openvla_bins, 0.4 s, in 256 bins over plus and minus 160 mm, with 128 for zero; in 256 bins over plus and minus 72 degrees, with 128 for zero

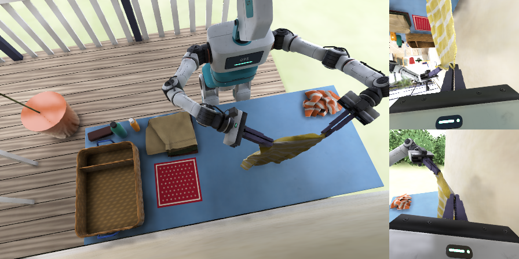R 277 48 806, 91 37 17, -29 89 -35, 4. L 499 11 814, -75 65 10, 59 74 -32, 4. Base. Camera 1296, -3 -37 -93

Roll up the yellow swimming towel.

136 165 122 128 136 138 0 134 166 122 126 121 118 0 128 128 128
